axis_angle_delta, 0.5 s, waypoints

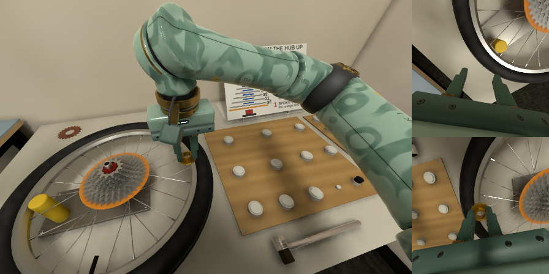R 430 -33 183, -1 0 -100, 1 100 0, 21. L 455 386 207, 0 1 -100, -77 -63 -1, 50. Base. Head -14 43. Camera 204 -20 443, 71 -18 -68, -25 -97 0

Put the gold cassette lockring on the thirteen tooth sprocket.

right position: 3.4 14.6 1.2; rotation: 0.04 0.01 1.00 29.2; gripper: 1.3
left position: 0.0 0.0 0.0; rotation: -0.95 -0.21 -0.23 0.1
base: 0.0 0.0 0.0
